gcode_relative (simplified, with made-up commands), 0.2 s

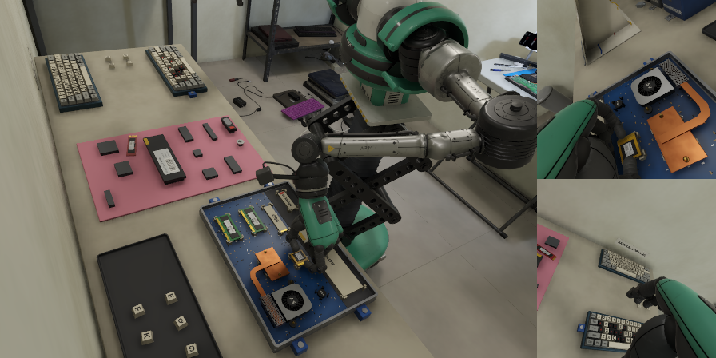R 490 -86 290, 0 0 -100, 100 0 0, 96, tips 15 -12 123, 21 106 124, 4 106 125, -13 107 122, -28 104 102. L 354 539 21, 13 2 -99, 40 -92 3, 14, tips 17 -26 107, 17 -66 108, 6 -45 63, -10 -43 56, -22 -42 51. Base. Camera 568 937 620, -21 -71 -67, -98 16 14

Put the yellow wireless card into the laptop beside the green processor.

T2 G91 G1 X0.9 Y-0.3 Z-2.0 A0.0 B0.0 C0.0 S0.0
